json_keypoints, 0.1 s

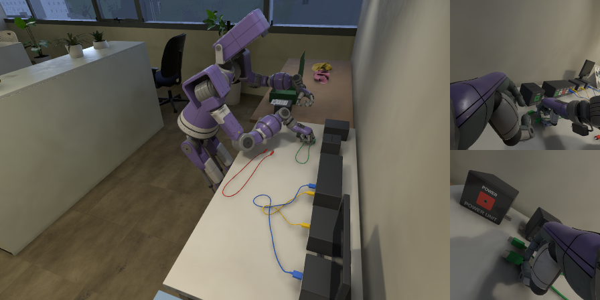R 526 74 2, 26 2 -96, 96 -13 26, 0, tips 16 37 106, 19 52 109, 7 44 66, -10 42 59. L 465 244 142, -11 -79 -60, -94 29 -21, 9, tips 18 -30 106, 18 -64 108, 6 -44 74, -10 -40 66. Base. Camera 577 -1213 817, -33 75 -57, 93 37 -6
{"right": {"points": [494.8, 72.3, 117.6, 516.8, 75.5, -0.8, 536.0, 73.0, 4.4], "thumb": [15.9, 37.2, 106.5], "index": [19.0, 52.0, 108.7], "middle": [6.6, 43.9, 65.7], "ring": [-10.3, 42.1, 58.7]}, "left": {"points": [477.7, 339.2, 213.8, 451.3, 248.4, 138.6, 478.0, 240.2, 144.5], "thumb": [17.6, -30.3, 106.2], "index": [18.0, -64.0, 107.6], "middle": [6.2, -43.9, 74.5], "ring": [-10.1, -40.0, 65.8]}, "base": [0.0, 0.0, 0.000]}

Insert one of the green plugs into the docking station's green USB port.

{"right": {"points": [494.8, 72.3, 117.6, 516.9, 75.4, -0.7, 536.0, 72.9, 4.5], "thumb": [18.0, 44.2, 102.4], "index": [20.0, 45.0, 103.7], "middle": [6.6, 44.8, 63.4], "ring": [-10.3, 43.0, 57.0]}, "left": {"points": [477.8, 339.0, 213.8, 451.2, 248.2, 138.5, 478.3, 239.9, 144.5], "thumb": [17.6, -29.4, 106.2], "index": [18.0, -64.3, 107.3], "middle": [6.0, -44.1, 74.0], "ring": [-10.1, -39.9, 65.7]}, "base": [0.0, 0.1, 0.000]}
